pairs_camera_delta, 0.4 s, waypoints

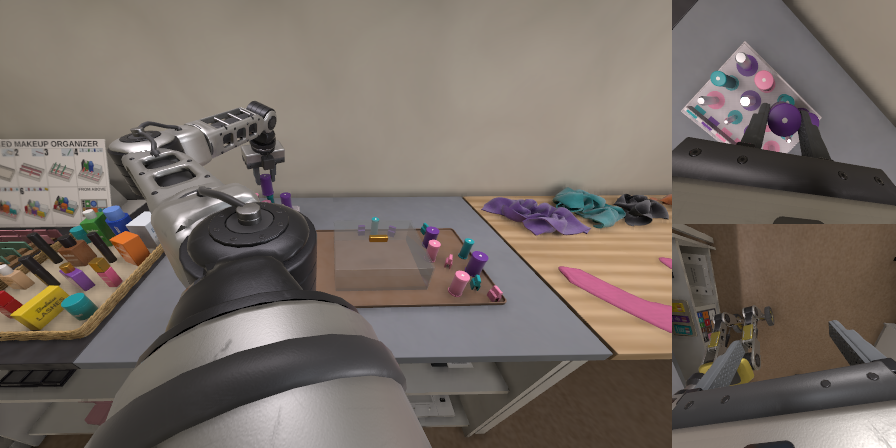R 361 275 -296, 0 81 58, 32 55 -77, 110. L -228 -145 723, -20 57 80, 85 -31 43, 37. Base. Head 71 36. Camera 1275, 0 -81 -58

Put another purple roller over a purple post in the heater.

R: position x=+0 y=+0 z=+0 | L: position x=-111 y=-5 z=+19 rotation rx=+0.3 ry=-10.9 rz=-7.8 grip=-36 | base forward=+0 left=+0 turn_left=+0.0
